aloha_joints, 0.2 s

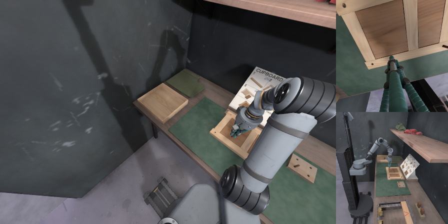R joints -35 18 28 114 -12 43 -23, 512 185 917, 0 -1 -100, 48 -88 1, 8. Torso joints 764. Base. Camera -7 221 1589, 43 43 -80, 71 -71 0
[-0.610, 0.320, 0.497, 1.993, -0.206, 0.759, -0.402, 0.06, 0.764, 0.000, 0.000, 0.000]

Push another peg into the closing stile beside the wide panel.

[-0.681, 0.287, 0.526, 1.962, -0.198, 0.759, -0.306, 0.00, 0.764, 0.000, 0.000, 0.000]
